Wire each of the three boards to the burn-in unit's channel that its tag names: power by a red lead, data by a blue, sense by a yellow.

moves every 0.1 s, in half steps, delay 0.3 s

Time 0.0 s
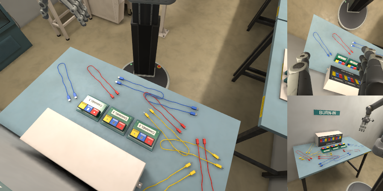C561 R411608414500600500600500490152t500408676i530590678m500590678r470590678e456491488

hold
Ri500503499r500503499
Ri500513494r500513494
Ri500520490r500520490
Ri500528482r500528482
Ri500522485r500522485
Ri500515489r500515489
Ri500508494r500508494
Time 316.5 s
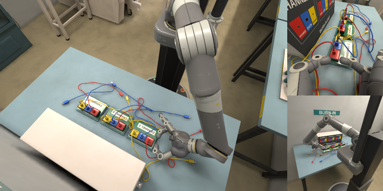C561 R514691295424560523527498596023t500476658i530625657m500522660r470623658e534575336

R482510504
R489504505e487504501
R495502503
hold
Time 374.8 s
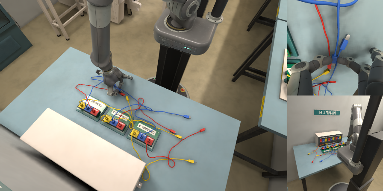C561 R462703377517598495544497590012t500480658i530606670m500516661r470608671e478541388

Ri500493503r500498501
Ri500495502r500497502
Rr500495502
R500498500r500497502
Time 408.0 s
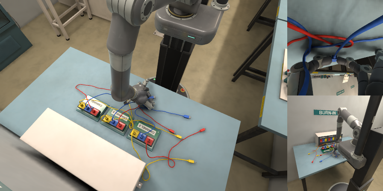C561 R512704364555578529465491593012t500479658i530616664m500514660r470606670e491554353

Ri500497502r500506497
Ri500499501
hold
R499498503t500503499i500502499m500495498r500502499
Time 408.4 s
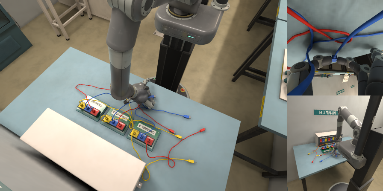C561 R512702364556578529465491593012t500479658i530609669m500514660r470607670e492552353

R496490509t500505498i500499501m500492496r500499500e492488510
R491476520t500507497i500496502m500489494r500496502
R485458530500502500500i500494504r500493504
R480446533500508500500t500507497i500494504m500489494r500492505
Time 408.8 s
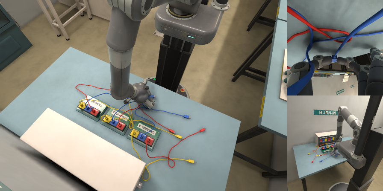C561 R511701365556578529465491593011t500479658i530610669m500514660r470609669e491551354

R481450523498528501500i500493504m500489495r500492505
R485462507498550501500i500496502r500493503
R486472497499560503500t500508496m500487493r500496502
R488476488499562503500i500497501m500488494r500497501
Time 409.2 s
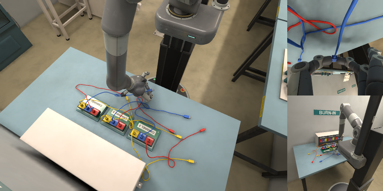C561 R508691370557579522475491596010t500480658i530603673m500513660r470601674e488540362

R491478482499562503500t500509495m500486492r500498501
R491476477500562504500t500511495i500496502m500484491
R488474470501560506500t500512494i500496502m500482489
R489474460501556506500t500513493m500480488
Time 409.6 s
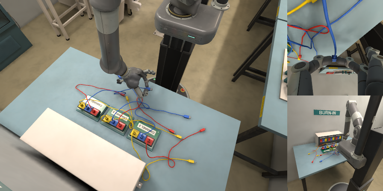C561 R505685367558581490527492596010t500480658i530598675m500513660r470596676e480533375

R490474445500550507500t500514492m500478486r500499500
R487472436498542508500e510466531
R486470427496534509500e516468523
R484468421495528510500
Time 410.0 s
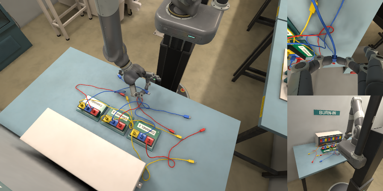C561 R503680358547583471561493579009t500480658i530595676m500513660r470595676e480524385

R484466416493526511500
R486466415493524511500
R485466418492524510500
R484466416491526508500
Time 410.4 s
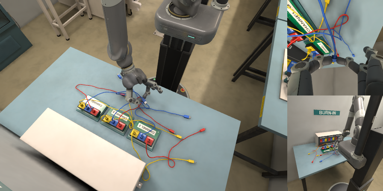C561 R498672338530585458579502561009t500480658i530595676m500513660r470594676e485518388

R482468417491528505500
R483468419492530502500
R486470424493538500500e547486466
R489474432493546497500
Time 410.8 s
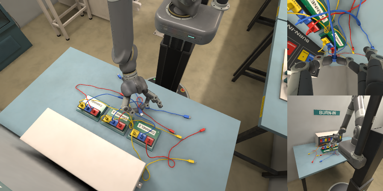C561 R494665319517584449590508543009t500480658i530595676m500513660r470594676e490514387

R490480438495550496500
R488484442496552493500
R488488446495554489500
R490494452496554486500
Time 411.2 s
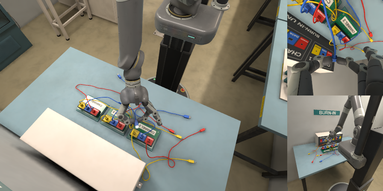C561 R492660304500582443599506509009t500480658i530595676m500513660r470594676e501511379

R488504458497544488500
R488512461498530492500
R488514470498516497500
R491514482
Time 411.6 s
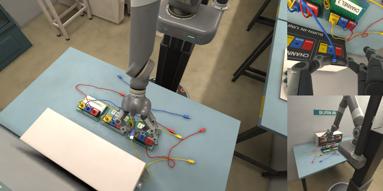C561 R489659295488581443597497475009t500480658i530595676m500513660r470594676e510512371

R497508490t500513492i500499500m500480488
Rt500510495i500497501m500485493r500498501
Rt500507496i500497501m500490495r500497501
Ri500499500r500498501
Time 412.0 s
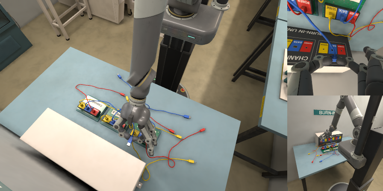C561 R487662290486581443595495469009t500480658i530594677m500513660r470594676e511516367

Rr500500501
Ri500502499r500501500
hold
hold
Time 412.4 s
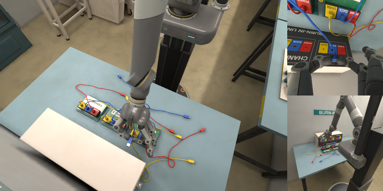C561 R487662290486581443595495469010t500480658i530593677m500514660r470593677e511516367

R500518500
R499534498
R497546495503500501500
R497550495504500502500
R499546491504500502500
R495538489t500508495m500487493r500501499
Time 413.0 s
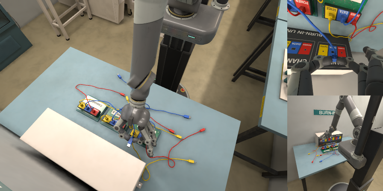C561 R487667290486581443595495469010t500480658i530594676m500514660r470593677e510520362

R493522485t500507496m500489495
R494508487
R498500492
hold
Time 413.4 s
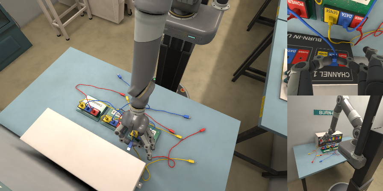C561 R486677287485582445595497469010t500480658i530594676m500514660r470594676e510527357

hold
hold
hold
R499500498
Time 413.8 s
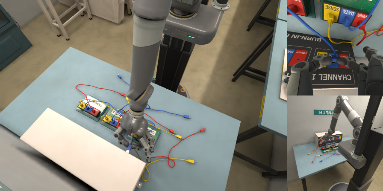C561 R485677286485582445595497469010t500480658i530594676m500514660r470594676e510528356

R497500495
R497500495
R498500497
R498500497
R500500496
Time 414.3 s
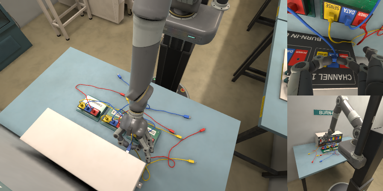C561 R485677285485582445595497469010t500480658i530594676m500514660r470594676e510528356

hold
R499500498m500488494
Rt500509495m500486492
Rt500510494m500484491
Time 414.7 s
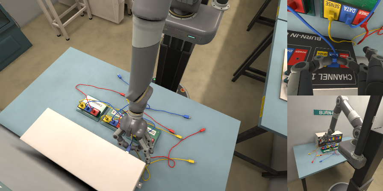C561 R485677284485582445595497469010t500480658i530594676m500514660r470594676e510528356

R499500498t500512493m500480489
R500500496t500509495i500499500m500485492r500499501
R498500492
R497500490t500511494i500501500m500483491
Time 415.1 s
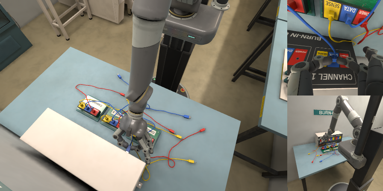C561 R485677284485582445595497469010t500480657i530594676m500513660r470594676e510528356

R497500490t500512493i500501500m500481489r500501500
Rt500514492m500479487
Rm500478487
R499500494
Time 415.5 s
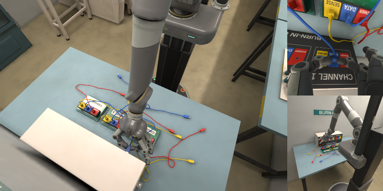C561 R484677284485582445595497469010t500480657i530594676m500513660r470594677e510529356

Rr500499500
hold
R498500492500494500500
R497500490500490500500
R498500489500492500500
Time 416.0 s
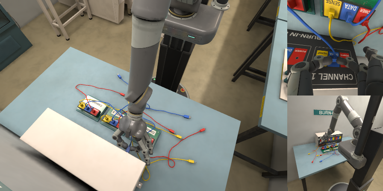C561 R484677283485582445595497469009t500480657i530594676m500513660r470595676e509529356

hold
hold
R500500496
R500500500t500511494m500483491
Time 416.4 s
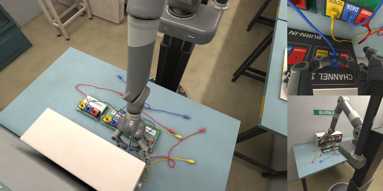C561 R484677283487583445596497473009t500480657i530594676m500513660r470594676e507529357

R501500502t500504498m500494497
Rt500499500m500501500
Rt500498500m500502500
Rt500497500m500503500
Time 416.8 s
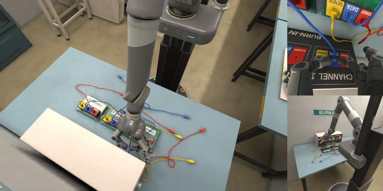C561 R484677284487582445596497473010t500480658i530594676m500514660r470594676e507529357

Rt500496500m500503500
Rt500490501i500515492m500511499r500514493
Rt500492500i500517491m500510500r500520489
Rt500496500i500520488m500507500r500522486
Ri500516489r500516489
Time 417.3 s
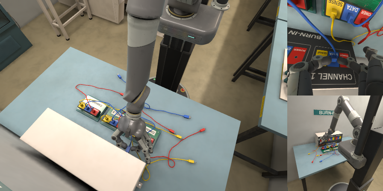C561 R484677284487582445596497474020t500475658i530596675m500519660r470597675e506529358

Rt500501500i500513490r500512491
Ri500509493r500508494
Ri500506495
hold
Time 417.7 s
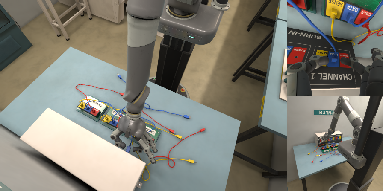C561 R484677284487582445596497474031t500471657i530617663m500525660r470619662e506529358

hold
hold
R503502510491506494500t500501500m500498500
R506504517484510489500t500504499i500496503m500493498r500498502e458508519
R505506520478512483500t500502499i500499500m500497499r500500499e442518524
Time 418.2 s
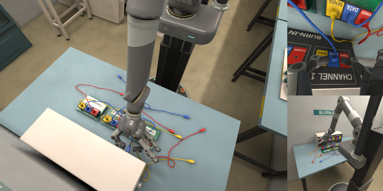C561 R484677284488582444596496473030t500472658i530624657m500525660r470624657e506529358

R506508517474514481500t500505498i500495504m500493497r500497502e435526523
R507512512478512483500t500500501i500503498m500503501r500502498e441530519
R506510506486508488500t500500501e457524514
R504506502r500508493
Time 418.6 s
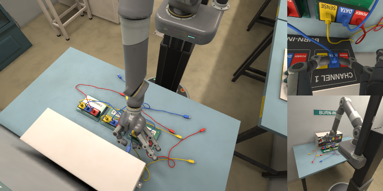C561 R486678287491574434592481466023t500474657i530622659m500521659r470621660e496532362

R501502502497500499500m500502501r500505496
hold
Rt500505500m500496500
Rt500506500m500495500
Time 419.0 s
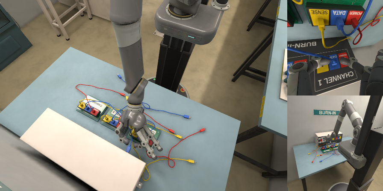C561 R486679288492570429590474464026t500474658i530625657m500524660r470625657e490536363

R500500500m500495500
Rm500495500
Rt500503500m500495500
Rm500495500
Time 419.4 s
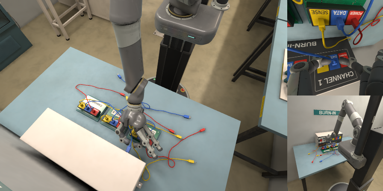C561 R486679288492570429590474464017t500479658i530625657m500520660r470625657e490536363

Rt500503500m500495500
Rt500504500m500495500
Rt500504500m500495500
Rt500504500m500495500
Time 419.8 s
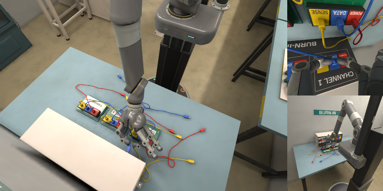C561 R486679288492570429590474464008t500482658i530625657m500513660r470625657e490536363

Rt500504499m500495500
Rt500505499m500495500
Rm500499499
Rt500504497i500499501m500494496r500498501
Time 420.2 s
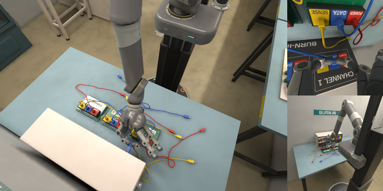C561 R486679288492570429590474464001t500485659i530625657m500509660r470625657e490536363

Rt500509494i500496504m500485491r500494505
Rt500512492i500491507m500480487r500493506
Ri500491507m500480488r500492506
R499500494i500492506m500480488r500492506
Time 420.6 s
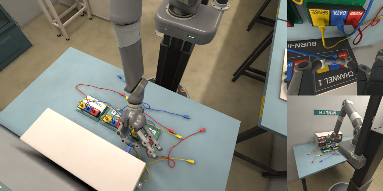C561 R486679288492570429590474464000t500486658i530624658m500509660r470623658e490536363

R495500489i500492506m500480487r500492506
R495498484t500513492i500492505m500478486r500492505
R493498481t500515491i500492505m500475484r500492505
R492500479t500516490i500492505m500473482r500492505
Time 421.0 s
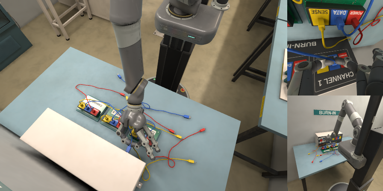C561 R486679287492570429590474464000t500487657i530613666m500508659r470613666e490536363

R491498477t500517489i500492505m500472480r500492505
R492498475t500517490i500492504m500472480r500492505
R491498473m500472481r500492504
hold
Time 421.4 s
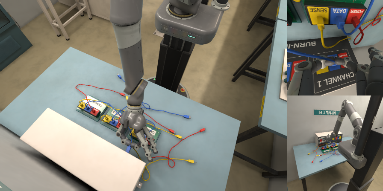C561 R486680286492570429590474464000t500488655i530604672m500507657r470604672e490537363

Ri500496502m500472482
Rr500497501
hold
hold
